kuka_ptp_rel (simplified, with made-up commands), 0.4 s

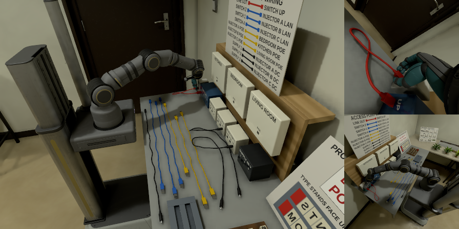R joints -22 65 3 53 -140 -46 88, 572 320 792, 13 0 -99, 4 100 0, 20, tips 12 23 104, 20 56 105, 5 55 106. Torso joints 497. Base. Camera 257 -866 1455, 10 81 -58, 98 -17 -7

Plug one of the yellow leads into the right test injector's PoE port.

PTP_REL {A1 -0.25, A2 -4.32, A3 -0.02, A4 4.82, A5 0.39, A6 0.60, A7 -0.12}
GRIP(20.0)
